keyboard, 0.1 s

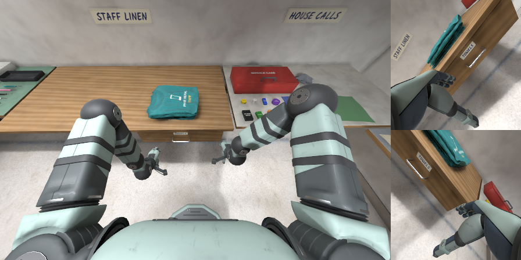R 148 665 310, 0 100 0, -2 0 100, 81, tips 13 -10 103, 17 89 104, 3 89 105, -11 90 102. L -210 722 301, 0 99 15, 1 15 -99, 81, tips 13 11 103, 18 -89 104, 3 -89 106, -11 -90 103. Base. Head 0 55. Camera 1517, 0 82 57, 100 0 0

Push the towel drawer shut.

esc
